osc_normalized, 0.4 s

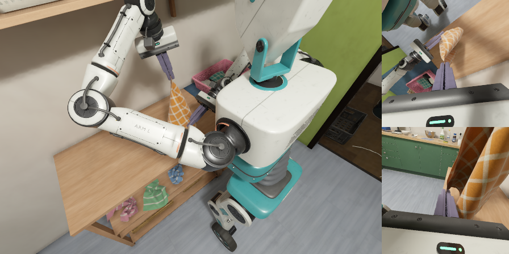R 324 116 185, 0 93 -38, 100 0 0, 2. L 396 118 416, 8 -22 -97, 49 86 -16, 2. Base. Camera -118 419 773, 54 -38 -75, -66 -75 -9

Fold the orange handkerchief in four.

[0.035, -0.119, 0.064, -0.183, -0.049, -0.049, 1.00, -0.016, 0.079, -0.018, 0.001, 0.061, 0.315, 1.00, 0.000, 0.000, 0.000]
